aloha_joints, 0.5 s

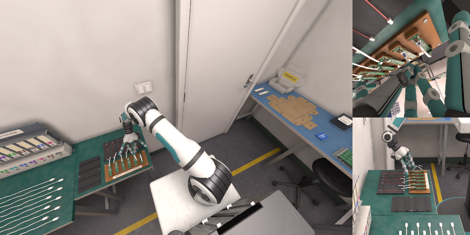R joints -24 67 73 23 75 -167, 476 290 877, -63 12 -76, -77 -1 64, 0, tips 0 -5 150, 99 -32 140, 6 5 151, -6 5 151, -99 -32 140. Torso joints 790. Base. Camera 13 158 1731, 58 -26 -77, -40 -92 0
[-0.423, 1.175, 1.276, 0.393, 1.314, -2.907, 0.00, 0.000, -0.005, 0.150, 0.099, -0.032, 0.140, 0.006, 0.005, 0.151, -0.006, 0.005, 0.151, -0.099, -0.032, 0.140, 0.790, 0.000, 0.000, 0.000]

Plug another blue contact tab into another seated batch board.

[-0.433, 1.204, 1.246, 0.403, 1.337, -2.897, 0.00, 0.000, 0.005, 0.145, 0.104, -0.033, 0.137, -0.002, -0.002, 0.147, 0.001, -0.001, 0.147, -0.104, -0.034, 0.137, 0.790, 0.000, 0.000, 0.000]
